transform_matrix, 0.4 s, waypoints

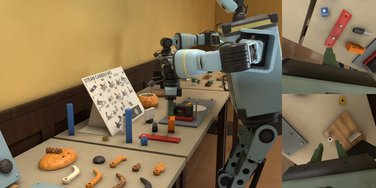R 437 -484 1015, 1 1 -100, 80 -60 0, 40. L 359 362 981, 0 -1 -100, 2 -100 1, 0. Base. Camera 294 1717 1376, 14 -97 -22, -99 -14 -2
right matrix: 0.602 0.798 0.013 0.437 0.798 -0.602 0.008 -0.484 0.014 0.005 -1.000 1.015; gripper: 0.040
left matrix: 1.000 0.023 0.002 0.359 0.023 -1.000 -0.006 0.362 0.002 0.006 -1.000 0.981; gripper: 0.000
base: 0.000 0.000 0.000

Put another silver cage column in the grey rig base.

right matrix: 0.592 0.806 0.015 0.438 0.806 -0.592 0.002 -0.492 0.010 0.011 -1.000 1.004
left matrix: 1.000 0.023 0.002 0.360 0.023 -1.000 -0.006 0.362 0.002 0.006 -1.000 0.981
